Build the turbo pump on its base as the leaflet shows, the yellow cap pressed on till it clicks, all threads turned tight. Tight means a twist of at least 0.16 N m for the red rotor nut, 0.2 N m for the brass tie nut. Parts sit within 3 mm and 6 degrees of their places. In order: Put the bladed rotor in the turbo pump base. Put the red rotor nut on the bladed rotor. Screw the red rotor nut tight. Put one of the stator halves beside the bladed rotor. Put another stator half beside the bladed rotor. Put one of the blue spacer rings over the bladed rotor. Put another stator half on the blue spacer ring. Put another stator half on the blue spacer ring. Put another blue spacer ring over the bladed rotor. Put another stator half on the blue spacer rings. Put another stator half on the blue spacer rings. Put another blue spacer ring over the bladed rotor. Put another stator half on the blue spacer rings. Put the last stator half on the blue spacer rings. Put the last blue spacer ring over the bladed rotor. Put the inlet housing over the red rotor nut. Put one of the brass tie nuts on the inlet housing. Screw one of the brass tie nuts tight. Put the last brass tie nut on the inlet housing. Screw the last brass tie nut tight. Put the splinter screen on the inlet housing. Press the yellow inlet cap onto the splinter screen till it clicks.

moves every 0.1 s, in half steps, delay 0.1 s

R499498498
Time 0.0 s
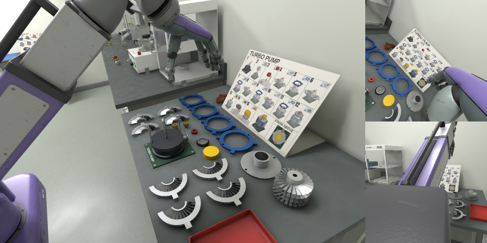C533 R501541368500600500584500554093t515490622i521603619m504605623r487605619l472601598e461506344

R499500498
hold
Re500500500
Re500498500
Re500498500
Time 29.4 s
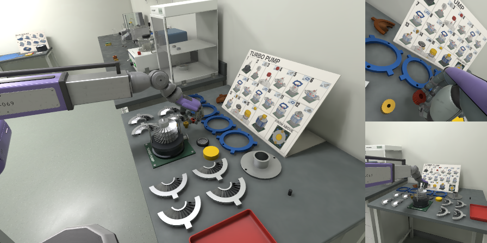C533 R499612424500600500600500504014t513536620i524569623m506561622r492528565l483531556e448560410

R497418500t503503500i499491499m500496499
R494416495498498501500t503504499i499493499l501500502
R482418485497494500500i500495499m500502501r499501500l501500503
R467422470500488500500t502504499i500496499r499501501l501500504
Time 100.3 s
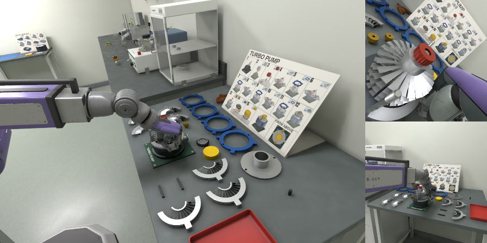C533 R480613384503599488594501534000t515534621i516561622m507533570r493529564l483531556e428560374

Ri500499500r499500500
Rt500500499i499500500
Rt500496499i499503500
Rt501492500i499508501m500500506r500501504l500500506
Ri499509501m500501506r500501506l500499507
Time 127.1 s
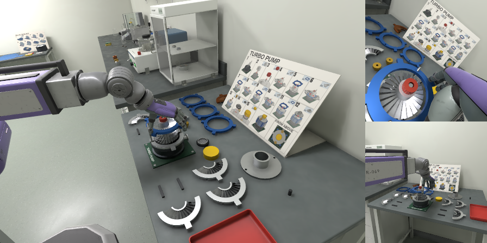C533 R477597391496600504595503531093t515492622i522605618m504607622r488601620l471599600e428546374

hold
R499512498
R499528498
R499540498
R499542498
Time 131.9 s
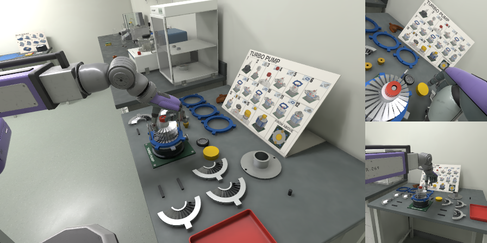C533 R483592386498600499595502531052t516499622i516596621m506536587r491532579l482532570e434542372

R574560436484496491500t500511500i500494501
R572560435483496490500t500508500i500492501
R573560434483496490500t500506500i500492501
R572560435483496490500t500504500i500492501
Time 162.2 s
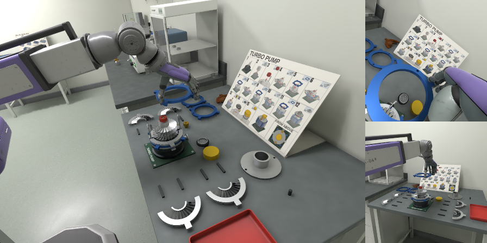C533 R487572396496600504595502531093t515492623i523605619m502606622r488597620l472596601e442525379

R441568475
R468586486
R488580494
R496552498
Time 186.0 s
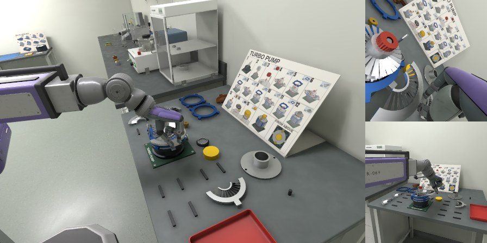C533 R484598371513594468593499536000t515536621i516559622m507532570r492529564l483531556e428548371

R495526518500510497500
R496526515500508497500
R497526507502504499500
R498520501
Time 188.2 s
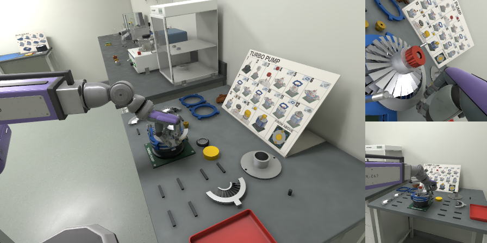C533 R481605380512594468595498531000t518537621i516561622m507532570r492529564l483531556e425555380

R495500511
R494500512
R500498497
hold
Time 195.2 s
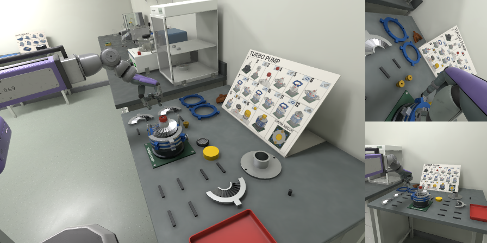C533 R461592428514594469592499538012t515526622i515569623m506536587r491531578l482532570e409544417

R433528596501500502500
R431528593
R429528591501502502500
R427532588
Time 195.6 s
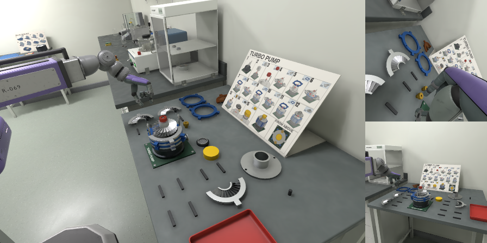C533 R449598447514594468592499538012t515526622i515569623m506536587r491531578l482532570e399549432

R427536588
R433548582
R441562573
R460568550501500502500
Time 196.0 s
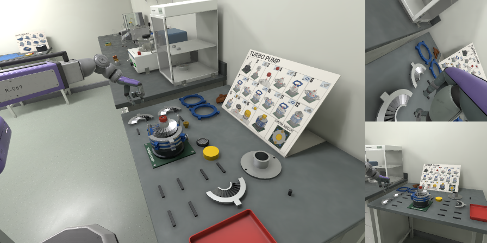C533 R435605465513594468593499537012t515526622i515569623m506536587r491531578l482532570e388555447

R478564525
R492542506
R497518500
R499500498501500502500
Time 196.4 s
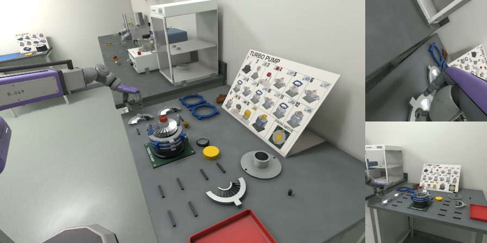C533 R429617472513594468593500537012t515526622i515569623m506536587r491531578l482532570e384565453

hold
R500498497
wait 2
R502498496
hold
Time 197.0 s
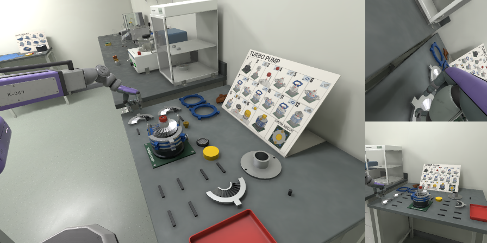C533 R429618472512594469593500537012t515526622i515569623m506536587r491531578l482532570e384565453

hold
hold
R500514497
R500530497t500502500i500497500
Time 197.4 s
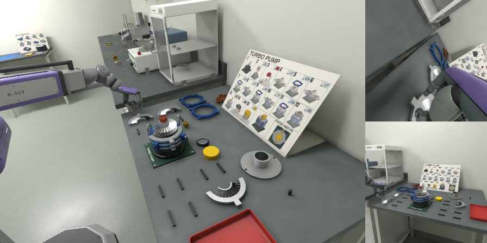C533 R429618472512594469593500537012t515526622i515569623m506536587r491531578l482532570e385565453

R500540497t500504499i500495499
R499536498t501514496i502485497m500499497r500500497l501500499
R499522498t500502500i500499500m500501500r500501500l500500501
Rt501505499i501496500m500500499r500500499l501500500
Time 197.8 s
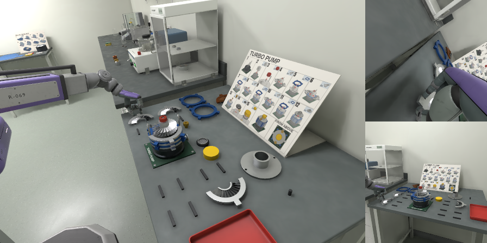C533 R429625472512594469593500537003t515531621i516563622m506536586r491531578l482532570e385570453

Rt501504499i501496499m500499498r500499497l501500499
Rt501509498i501491498m500498496r500499496l501500497
Rt501510497i501490497r500499496
Rt501511497i502489498m500499497r500499496l501500498
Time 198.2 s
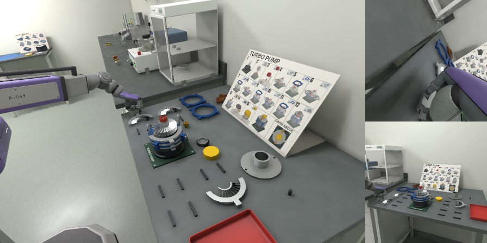C533 R429626472512594469593500537000t516533621i516561622m506535584r491531576l482532568e385571453

Rt501512496i502488497m500500497
Rt501513496i502487497r500499497l501500499
Rt501516495i502484495m500500498l501500499
Rt502518494i503483495r500500497
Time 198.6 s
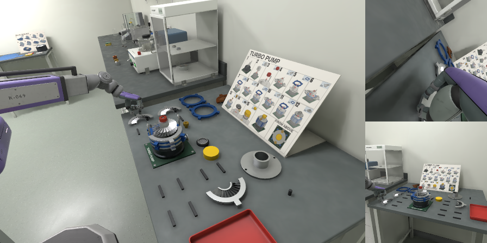C533 R429626472512594469593500537000t516534621i516560622m506534580r492530573l482531565e385571453

Rt502520493i503482494m500499499l501500499
Rt502520492i503480494m500499499
Rt503522491i502479493r500500498
hold
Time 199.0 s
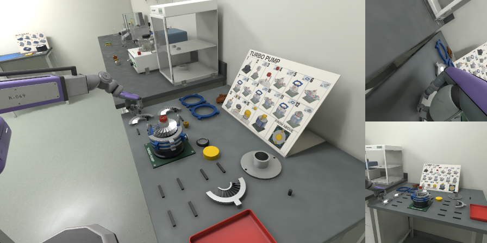C533 R429626472512594469593500537000t515535622i518560622m506534579r492530571l483531564e385571453

Rt503524489i502478492m500500499r500500497l501500499
Rt504526488i503477491m500500498
Rt504527487i503476490
Rt506527487i501474489
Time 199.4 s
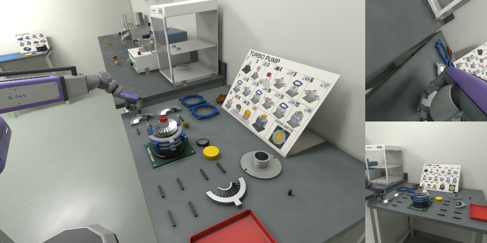C533 R429626472512594469593500537000t515534622i519559622m506533578r492530570l483531563e385571454

Rt508528486i501473488m500500499r500500498l501500500
hold
Rt508531484i505472488m500500498r499500497l501500499
Ri505471487
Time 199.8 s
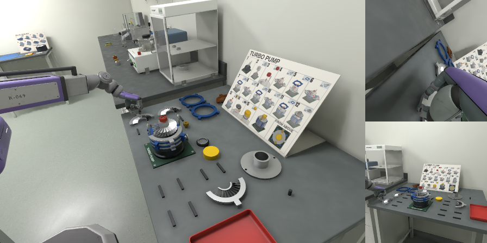C533 R429626472512594469593500537000t515535622i517559622m506533576r492530569l483531562e385571453

Rt507532483i506469486
Rt506533482i506468486r500500498l501500500
Rt506534481i506467485m500499499r500500497
Ri507465484l501500499
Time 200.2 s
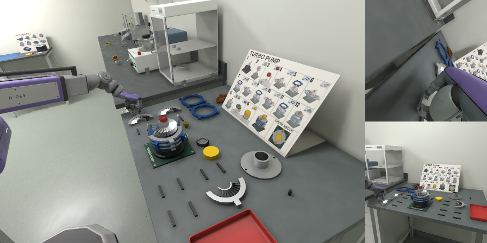C533 R429626472512594469593500537000t516536621i516560622m507533575r492530568l483531560e385571453

Rt506535480i507465483m500499498
Rt506536479i507464482
Rt507537477i508463481r500500498
hold
R502486499t507538476i508461479m500500499r499500498l501500499
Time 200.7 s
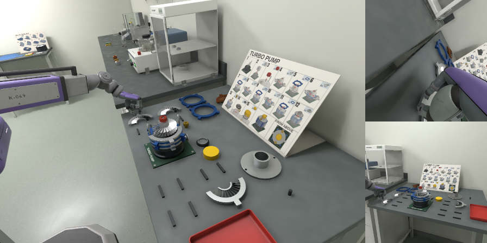C533 R429626472512594469593500537000t516536621i516560622m507532573r492529566l483531559e385571454

R502462499t507539475i509460478r499500498
R500440497
R499428496t507540473i509459476m500500498r500500498
R505424489
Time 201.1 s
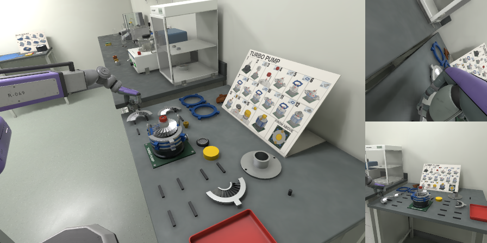C533 R429618472512594469593500537000t516536621i516560622m507532572r492529565l483531558e385566453

R512422482
R526430467
R539440448
R553456429499500498500t505539475i510457476l501500500
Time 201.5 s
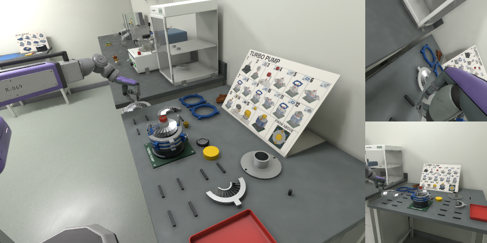C533 R431605469512594469593500537000t518537621i516561622m507532570r492529565l483531557e386554450

R559472417
R564484411
R568488409t503537476i510456475
R566490410
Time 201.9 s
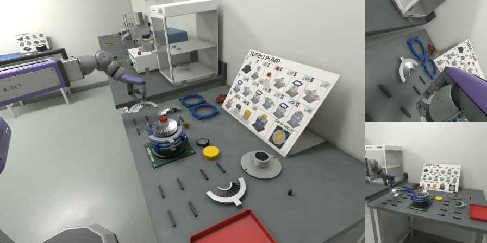C533 R444599452512594469593500537000t519538620i516562622m507532570r492529564l483531557e395549438

R566490410
R560492419
R551492433
R532494455
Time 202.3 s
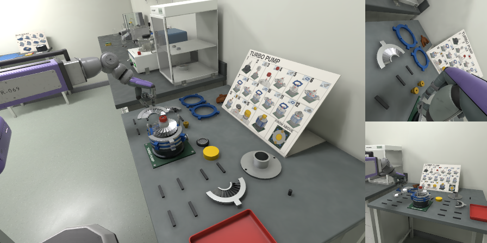C533 R457597436512594469593500537000t518538620i516562622m507532570r492529564l483531557e405548424

R514496478
Rt503537476i510455474
R499498498499502498500
hold
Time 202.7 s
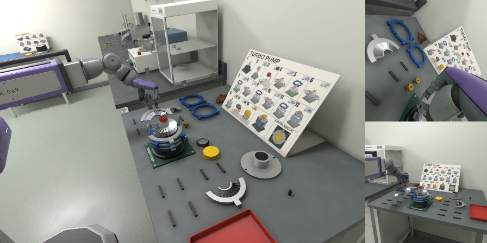C533 R460597432513594469593500537000t518538620i516562622m507532570r492529564l483531557e408548420

hold
hold
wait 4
R501510492500494500500t503537476
R505520487500490500500
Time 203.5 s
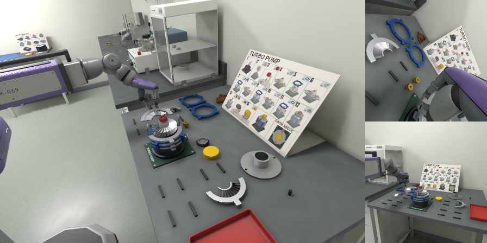C533 R460597432513594468593500537000t517538620i516562622m507532570r492529564l483531557e408548420

R506528481500488500500
R507526483500490500500
R504526488
R501524494
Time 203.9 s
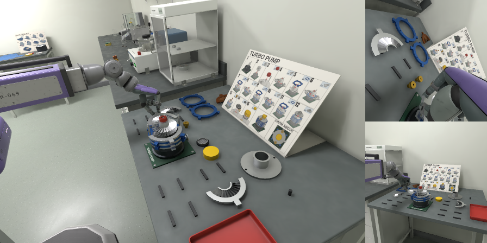C533 R461603429515594469590500543000t512539620i516562622m507532570r492529564l483531557e409552416

R498516497
Rt509535478i509454473
hold
hold
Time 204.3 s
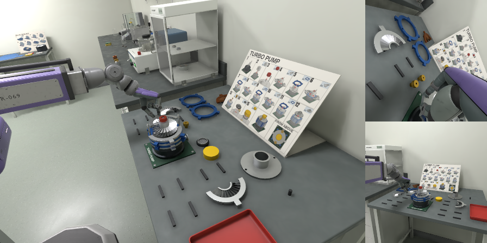C533 R461605429515594469590500543000t512539620i516562622m507532570r492529564l483531557e409555415

R502498496
R503498493
R503498490t510536477i509454473
R499498498
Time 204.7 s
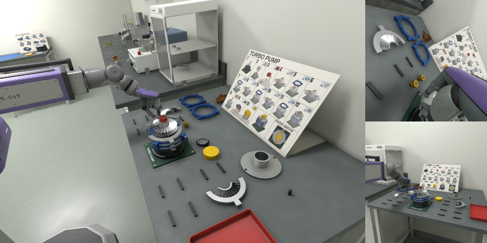C533 R461605428515594469590500543000t513539620i517562622m507532570r492529564l483531557e409555415

hold
hold
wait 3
R502500499
hold
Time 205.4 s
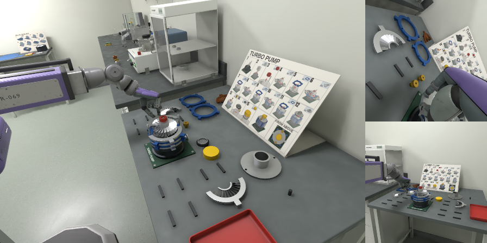C533 R461605428515594469590500543000t513538620i516562622m507532570r492529564l483531557e409555415

hold
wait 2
R499498496501498502500
R501498492
R504498488t510536477i510454474
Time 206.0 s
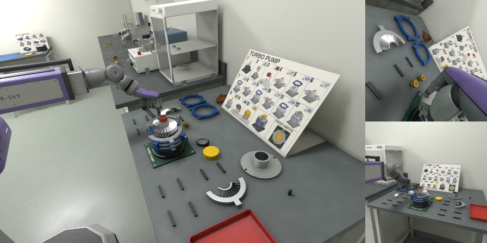C533 R461605428515594469590500544000t513538620i516562622m507532570r492529564l483531557e409555415

R499498498
hold
hold
hold
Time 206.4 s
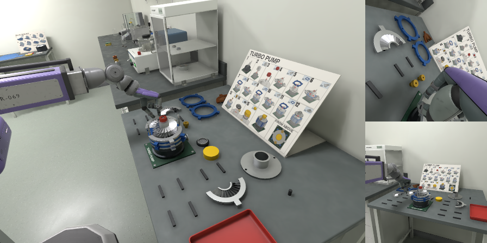C533 R461605428515594470590500544000t518538620i516562622m507532570r492529564l483531557e409554415

hold
hold
R500498500
Rt503536477
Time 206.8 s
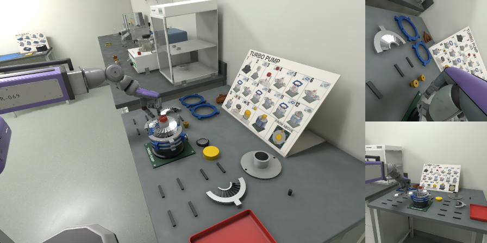C533 R461605428515594470590500544000t518538620i516562622m507532570r492529564l483531557e409554415

hold
hold
hold
R502496496498498504500
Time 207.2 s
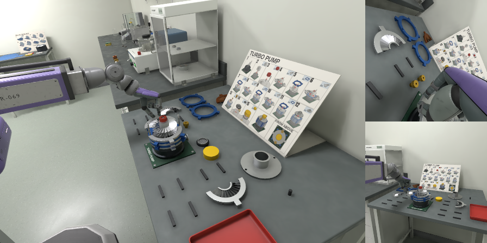C533 R461605428515594470590500544000t518538620i516562622m507532570r492529564l483531557e409554415

R504496492
R506496488
R505498487
R502498486
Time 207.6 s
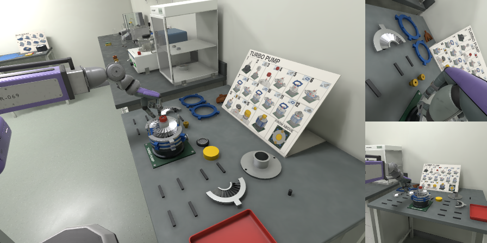C533 R462605427513594469589502545000t518538620i516562622m507532570r492529564l483531557e411554414

R502498486
R504498488
R505498487t503535478i510454473
R505498487
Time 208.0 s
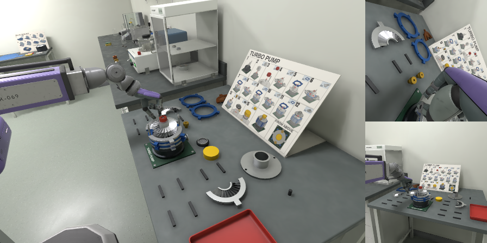C533 R463605425513594469589502545000t517538620i516562622m507532570r492529564l483531557e411554412

R505498487
R504500488
R504500488
R504498485
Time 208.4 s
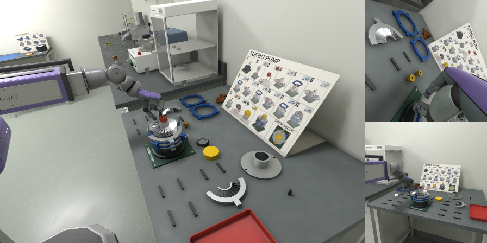C533 R464605422514594469589502545000t517538621i516562622m507532570r492529564l483531557e412554411

R504498485
R504498485
R504500488
R504498488
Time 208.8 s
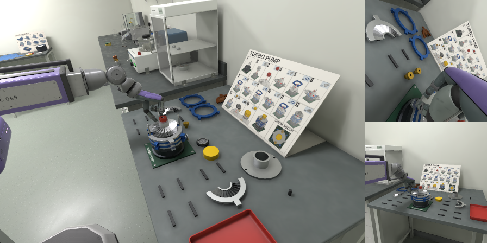C533 R465605420514594469589502545000t517538621i516562622m507532570r492529564l483531557e412554408

R504498488
R504498488
R503498490
hold
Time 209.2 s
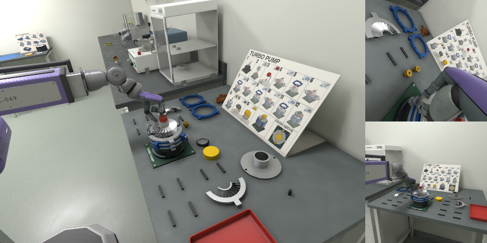C533 R466605418513594469589502545000t517538621i516562622m507532570r492529564l483531557e413554407

R499498498t503536478
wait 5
R500500500t501530484i508461481
Rt500512495i503484495l501500500
Rt501500500i500501500r500500501l501500500
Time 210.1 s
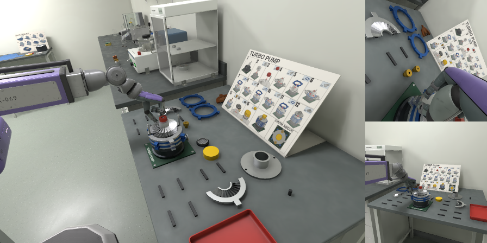C533 R466605418513594469589502545000t517537621i516561622m507532570r492529564l483531557e413554407

Rt500500499r500500501l500500501
Rr500500499l500500501
Rt500500499i499500500r500500499l500501500
Rt500498499i500502500l500500499
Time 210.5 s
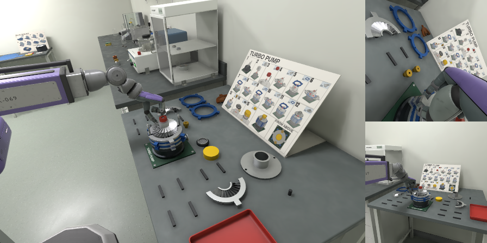C533 R466605418513594469589502545000t517535621i516564622m507532570r492529565l483531557e413554407

Rt499493500i499506500m500500503r500500503l500500502
Rt499490501i500508501m500502506r499499505l500500508
R497496502t499493501i500505500m500501506r499501509l500500506
R491488516t499497501i500501500m500502510l500501508
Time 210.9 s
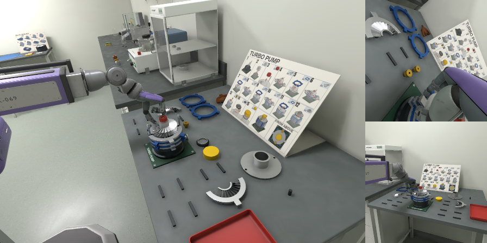C533 R466605418513594469589502545010t516528621i515571623m507533574r492528569l482531561e413554407

R491476529t499497501i500501500m500502507r500502505
R509460533502500503500t499495500i499505500m500503505r500501503l500501503
R532454531505502504500t500492500i500508500m500501503r500501503l500501502
R561480538511506505500t500490500i500510500m500501503l500501502
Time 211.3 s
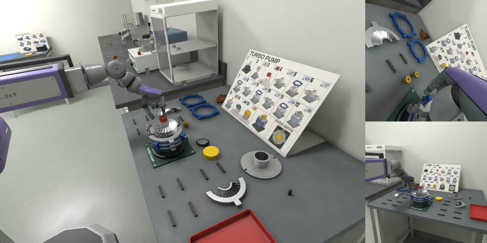C533 R466600424512594469589503545017t515523622i515574623m507536582r492530576l482532567e413550411

R581514546515508507500t500489500i500511500l500501504
R593534552516508509500t500488500i500511499m499500502r500500501
R594538554515508507500t500488500i500511499l500500502
R594540554516508506500t500488500i500510498m500500502
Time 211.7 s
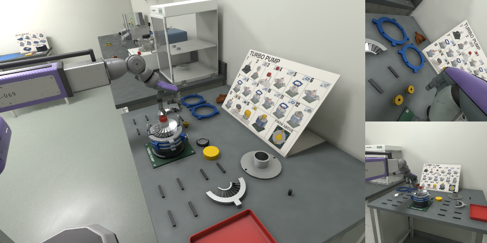C533 R481602433506597477591504540037t515509622i515587623m506536585r492531578l482532570e429550417

R593540552518508505500t500489500i500510498
R590540552518508505500t500489500i500510497
R591540553516508506500t500490500i500508498
R591540553516508506500
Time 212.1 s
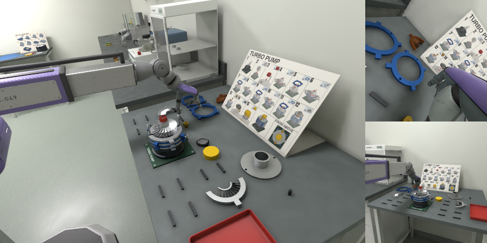C533 R499610444501599487593504536058t515495622i515600620m507536587r492531578l482532570e449556425

R590538552518508505500
R576532542514506502500
R558524530511504502500
R530512515
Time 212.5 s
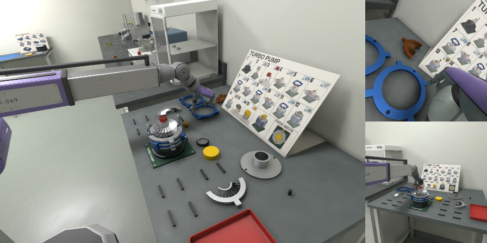C533 R516618454496600497595505532064t515490622i515603619m507536587r492531578l482532570e468563432

R511504505504502499500
hold
hold
hold
